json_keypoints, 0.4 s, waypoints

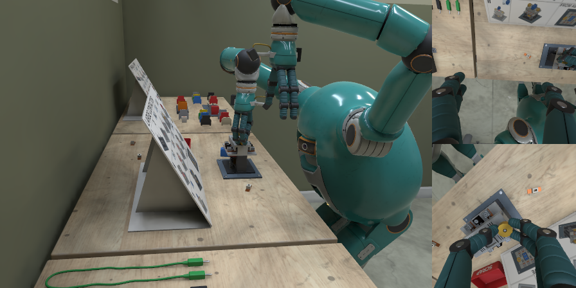R 400 91 121, 0 -1 -100, 56 83 -1, 16, tips 0 -17 145, 12 15 146, -12 16 146. L 374 315 275, 0 0 -100, 0 -100 0, 126, tips 0 75 145, 12 -74 147, -12 -74 147. Base. Camera 639 1083 443, -15 -94 -32, -99 14 3
{"right": {"points": [399.8, 91.2, 241.2, 389.7, 75.8, 121.3, 409.6, 105.4, 121.1], "thumb": [0.0, -17.0, 145.4], "index": [11.5, 15.5, 146.3], "middle": [-11.5, 16.2, 146.3]}, "left": {"points": [374.2, 314.9, 395.3, 374.4, 242.1, 275.1, 374.2, 388.2, 275.4], "thumb": [0.0, 75.1, 145.4], "index": [11.5, -74.1, 146.5], "middle": [-11.5, -74.1, 146.5]}, "base": [0.0, 0.0, 0.000]}

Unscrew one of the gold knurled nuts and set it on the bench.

{"right": {"points": [402.1, 92.5, 241.4, 405.1, 81.3, 121.5, 398.6, 100.9, 121.3], "thumb": [0.0, -0.7, 138.4], "index": [11.5, 4.0, 142.1], "middle": [-11.5, 2.9, 141.6]}, "left": {"points": [374.3, 315.2, 394.9, 374.5, 242.4, 274.8, 374.3, 388.5, 275.1]}, "base": [0.0, -0.1, 0.000]}
